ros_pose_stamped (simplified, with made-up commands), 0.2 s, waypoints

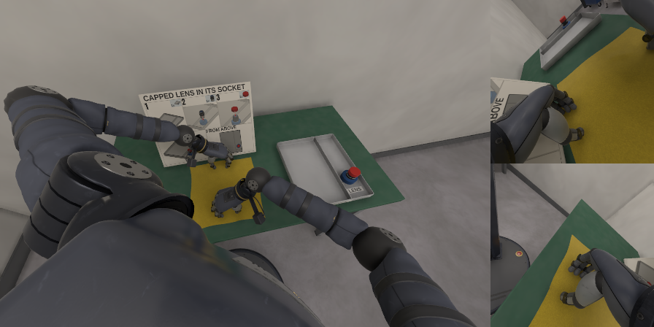R 233 208 15, 1 0 -100, -72 70 0, 43, tips 15 15 125, 21 72 126, 4 73 126, -12 73 122, -27 75 109. L 377 364 15, 0 0 -100, -72 69 0, 39, tips 15 -16 125, 21 -69 125, 4 -72 125, -13 -73 122, -27 -76 109. Base. Head 36 56. Camera 106 40 637, 46 33 -83, 58 -81 0
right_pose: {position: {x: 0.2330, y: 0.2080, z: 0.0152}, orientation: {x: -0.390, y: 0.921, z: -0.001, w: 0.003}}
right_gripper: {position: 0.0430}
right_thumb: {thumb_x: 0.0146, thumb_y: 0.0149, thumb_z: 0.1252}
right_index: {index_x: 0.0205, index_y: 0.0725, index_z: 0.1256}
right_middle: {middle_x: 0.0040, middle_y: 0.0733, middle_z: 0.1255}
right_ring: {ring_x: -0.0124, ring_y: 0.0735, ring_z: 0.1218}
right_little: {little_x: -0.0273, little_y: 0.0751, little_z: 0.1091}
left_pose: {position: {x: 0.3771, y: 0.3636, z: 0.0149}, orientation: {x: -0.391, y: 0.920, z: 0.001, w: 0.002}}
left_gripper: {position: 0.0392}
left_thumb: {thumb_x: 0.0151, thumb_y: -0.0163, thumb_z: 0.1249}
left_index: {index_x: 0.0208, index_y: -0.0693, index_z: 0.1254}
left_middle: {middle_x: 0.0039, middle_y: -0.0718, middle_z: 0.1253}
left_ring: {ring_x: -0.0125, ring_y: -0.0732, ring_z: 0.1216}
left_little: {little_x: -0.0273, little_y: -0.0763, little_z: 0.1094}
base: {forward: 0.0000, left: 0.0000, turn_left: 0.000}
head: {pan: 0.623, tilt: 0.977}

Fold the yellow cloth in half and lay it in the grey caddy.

right_pose: {position: {x: 0.2307, y: 0.2114, z: 0.0110}, orientation: {x: -0.391, y: 0.921, z: -0.002, w: 0.001}}
right_gripper: {position: 0.0356}
right_thumb: {thumb_x: 0.0148, thumb_y: 0.0170, thumb_z: 0.1250}
right_index: {index_x: 0.0205, index_y: 0.0665, index_z: 0.1256}
right_middle: {middle_x: 0.0040, middle_y: 0.0673, middle_z: 0.1256}
right_ring: {ring_x: -0.0124, ring_y: 0.0685, ring_z: 0.1218}
right_little: {little_x: -0.0273, little_y: 0.0701, little_z: 0.1091}
left_pose: {position: {x: 0.3795, y: 0.3606, z: 0.0118}, orientation: {x: -0.390, y: 0.921, z: 0.004, w: 0.002}}
left_gripper: {position: 0.0283}
left_thumb: {thumb_x: 0.0151, thumb_y: -0.0233, thumb_z: 0.1239}
left_index: {index_x: 0.0208, index_y: -0.0644, index_z: 0.1254}
left_middle: {middle_x: 0.0039, middle_y: -0.0668, middle_z: 0.1253}
left_ring: {ring_x: -0.0125, ring_y: -0.0682, ring_z: 0.1216}
left_little: {little_x: -0.0272, little_y: -0.0723, little_z: 0.1094}
